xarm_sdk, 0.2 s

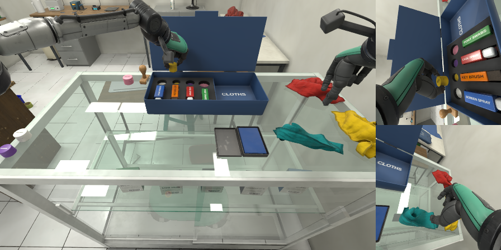R 454 -353 163, -1 1 -100, 90 -43 -1, 33, tips 15 14 125, 15 80 125, 7 43 74, -10 40 66, -21 39 59. L 683 53 128, 42 26 -87, -51 86 1, 13, tips 15 -27 124, 15 -66 125, 7 -45 63, -10 -43 56, -22 -42 50. Base. Head 0 44. Camera 94 -1 414, 70 0 -71, 0 -100 0
right.set_servo_cartesian([453.8, -352.7, 163.1, -179.4, -0.2, 64.5])
right.set_gripper_position(288)
right.move_thumb(14.6, 14.0, 124.5)
right.move_index(14.6, 79.6, 125.3)
right.move_middle(6.6, 43.3, 74.4)
right.move_ring(-9.6, 40.0, 65.9)
right.move_little(-21.1, 39.0, 59.4)
left.set_servo_cartesian([682.6, 52.7, 127.6, 179.4, 29.6, -149.5])
left.set_gripper_position(117)
left.move_thumb(14.5, -27.3, 124.1)
left.move_index(14.8, -66.4, 125.5)
left.move_middle(6.5, -44.6, 63.1)
left.move_ring(-9.9, -43.1, 55.7)
left.move_little(-21.9, -42.0, 50.4)
base.move(0.0, 0.0, 0.0)
head.move(-0.1, 44.0)

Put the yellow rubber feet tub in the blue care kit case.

right.set_servo_cartesian([453.8, -351.9, 163.3, -179.4, -0.2, 64.5])
right.move_thumb(14.7, 13.9, 124.5)
right.move_index(14.6, 79.7, 125.2)
right.move_middle(6.6, 43.3, 74.5)
right.move_ring(-9.7, 40.0, 66.0)
right.move_little(-20.4, 39.1, 58.9)
left.set_servo_cartesian([692.4, 45.9, 100.2, 179.9, 29.8, -150.3])
left.set_gripper_position(0)
left.move_thumb(16.1, -39.5, 121.2)
left.move_index(16.7, -54.0, 122.4)
left.move_middle(6.5, -44.7, 63.1)
left.move_ring(-10.2, -42.5, 56.0)
left.move_little(-21.5, -42.0, 50.3)
base.move(-0.2, 0.1, 0.0)
